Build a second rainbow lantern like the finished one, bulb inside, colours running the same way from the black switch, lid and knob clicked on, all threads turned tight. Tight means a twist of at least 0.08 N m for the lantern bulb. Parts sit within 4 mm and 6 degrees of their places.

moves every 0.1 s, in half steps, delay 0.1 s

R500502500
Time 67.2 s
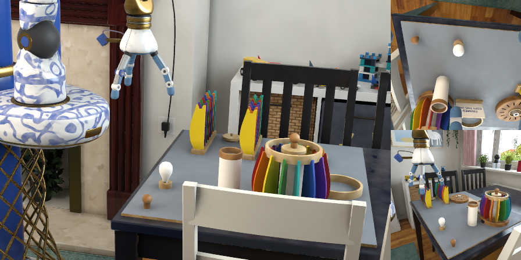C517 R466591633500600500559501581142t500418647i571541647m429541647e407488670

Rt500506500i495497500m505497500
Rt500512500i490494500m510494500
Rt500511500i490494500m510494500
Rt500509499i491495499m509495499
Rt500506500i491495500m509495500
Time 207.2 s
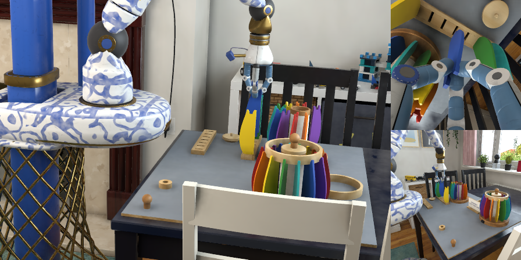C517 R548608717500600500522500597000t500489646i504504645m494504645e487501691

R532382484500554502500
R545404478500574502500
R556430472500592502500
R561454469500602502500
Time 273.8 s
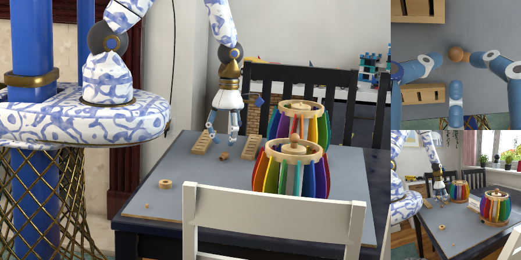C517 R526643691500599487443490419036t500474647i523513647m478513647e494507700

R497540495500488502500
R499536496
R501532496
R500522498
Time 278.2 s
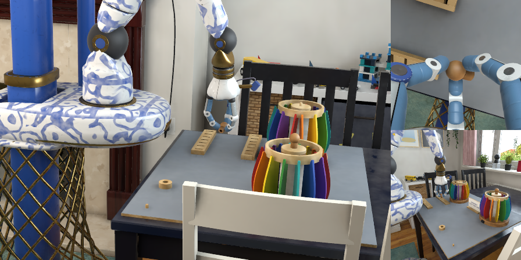C517 R523629686507598517459519411018t500483646i515509646m485508646e479497673

R492530466544486484500
R492528468542488482500e464570338
R496530471542490482500e454584348
R495530475542492482500e452592368
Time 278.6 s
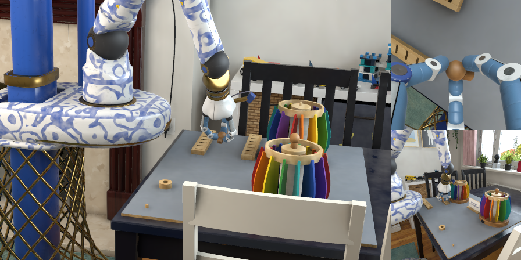C517 R522634679514588546471548417018t500483646i515509646m485508646e477508641

R496532481542494482500e453598387
R497532485542498484500t500512494i484491491m515491492e458602404
R500532492542500486500e460606421
R499532496539500487500e466604436
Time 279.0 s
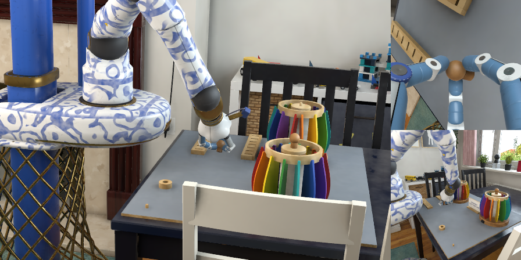C517 R521640676521568570482573435018t500483646i515509646m485508646e468529616

R500532498530500492500e476588457
R500530498522500494500e487566473
R500520500
hold
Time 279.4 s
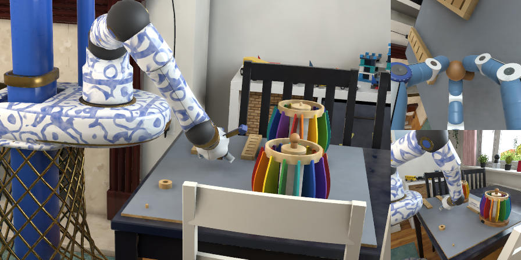C517 R521645676524548584488588453018t500483646i515509646m485508646e463549606

R500504500500500500500
hold
R500502500
hold
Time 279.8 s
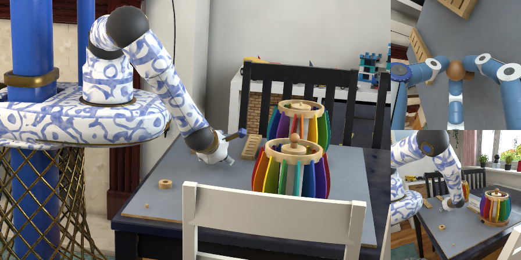C517 R521646676525547585488588455018t500483646i515509646m485508646e463551606

R500508500
R500514500
R500516500
R500514502
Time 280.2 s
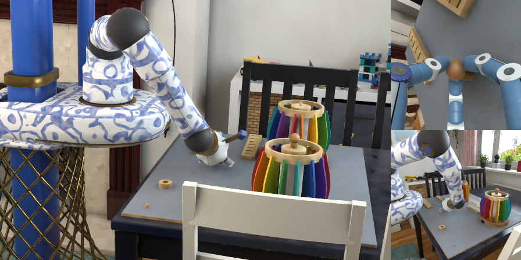C517 R521648676525547585488588455018t500483646i515509646m485508646e463552605

R500510502
R500506500
hold
hold
Rt500509496i488493494m511493494
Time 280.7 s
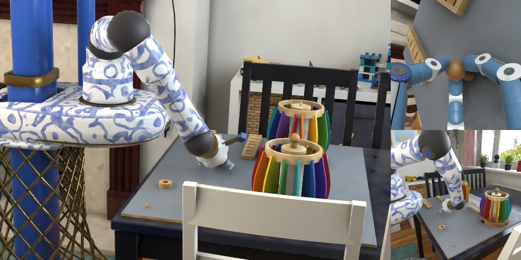C517 R521649676525547585488588455018t500483646i515509646m485508646e464553605

Rt500503498i496498498m504497498
Rt500499500i501500500m499500500
Rt500499500i501501500m499501500
Rt500499500i501501500m499501500
Rt500498500i502501500m499501500
Rt500494500i506503500m495503500
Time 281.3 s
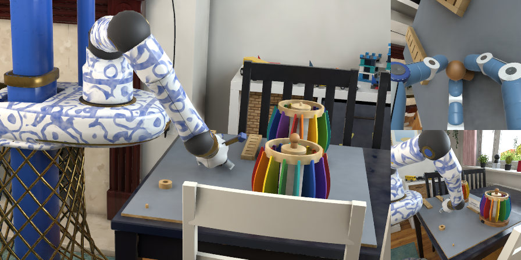C517 R521649676525547585488588455023t500481646i517510647m483509646e464553605

Rt500492500i507504500m493504500
hold
hold
R500500498
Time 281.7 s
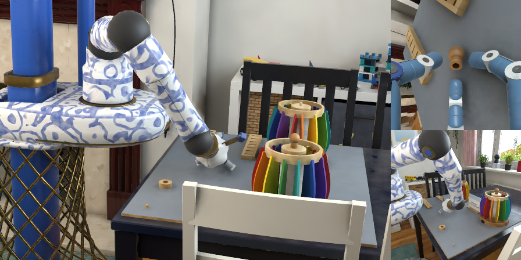C517 R521649676525547585488588455037t500473646i523513647m477513646e464553605

R496496489
R494490478
R493488472
R493486472
